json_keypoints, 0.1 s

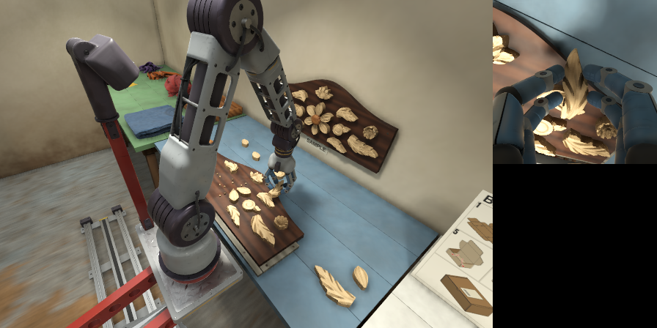R 692 52 74, 1 0 -100, 42 -91 1, 19, tips 19 -18 145, 18 17 145, -18 22 146, -18 -24 146. Base. Camera 203 -402 669, 47 64 -60, 81 -58 1
{"arm": {"points": [691.1, 52.0, 193.5, 683.7, 69.3, 73.4, 700.2, 33.9, 73.6], "thumb": [18.8, -18.0, 145.0], "index": [18.4, 17.0, 145.0], "middle": [-18.4, 22.4, 146.3], "ring": [-18.4, -23.6, 146.4]}, "base": [0.0, 0.0, 0.000]}

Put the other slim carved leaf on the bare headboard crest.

{"arm": {"points": [653.7, 102.6, 193.6, 645.5, 111.6, 73.7, 661.4, 93.4, 73.6], "thumb": [18.8, -14.1, 143.6], "index": [18.4, 10.7, 142.8], "middle": [-18.4, 10.3, 142.6], "ring": [-18.4, -10.7, 142.6]}, "base": [0.0, 0.3, 0.000]}
